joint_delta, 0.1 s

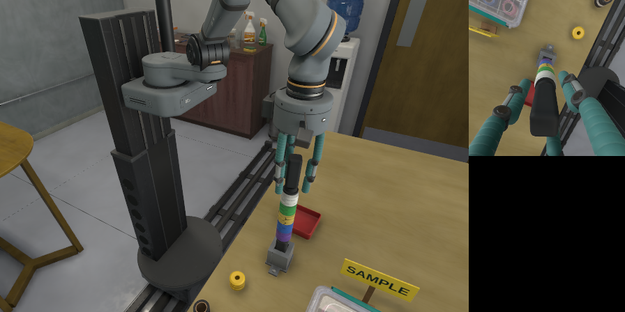R joints -7 41 38 82 -20 71 154, 568 -220 274, 0 -1 -100, -47 -88 1, 50. Torso joints 870. Camera 675 -681 654, -39 73 -57, 88 47 0

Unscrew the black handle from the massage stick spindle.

R499501499502500497502478
